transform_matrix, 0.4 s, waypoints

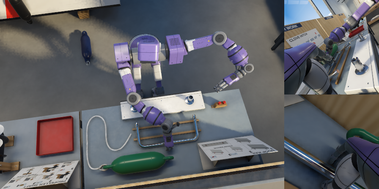R 694 65 16, -3 0 -100, 100 0 -3, 43, tips 15 18 125, 21 76 125, 4 76 125, -12 77 122. L 363 491 184, 21 -45 -87, -37 78 -50, 96, tips 15 12 123, 21 -106 124, 4 -106 125, -13 -107 122. Base. Camera 936 -122 1689, -37 2 -93, 14 99 -3
right matrix: 0.002 1.000 -0.031 0.694 1.000 -0.002 -0.004 0.065 -0.004 -0.031 -1.000 0.016; gripper: 0.043; thumb: 0.015 0.018 0.125; index: 0.021 0.076 0.125; middle: 0.004 0.076 0.125; ring: -0.012 0.077 0.122
left matrix: -0.906 -0.367 0.210 0.363 -0.423 0.784 -0.454 0.491 0.002 -0.500 -0.866 0.184; gripper: 0.096; thumb: 0.015 0.012 0.123; index: 0.021 -0.106 0.124; middle: 0.004 -0.106 0.125; ring: -0.013 -0.107 0.122
base: 0.000 0.000 0.000

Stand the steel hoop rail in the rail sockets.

right matrix: 0.002 1.000 -0.019 0.694 1.000 -0.002 -0.003 0.065 -0.004 -0.019 -1.000 0.012; gripper: 0.044; thumb: 0.015 0.017 0.125; index: 0.021 0.077 0.125
left matrix: -0.906 -0.363 0.216 0.363 -0.422 0.783 -0.456 0.491 -0.004 -0.505 -0.863 0.183
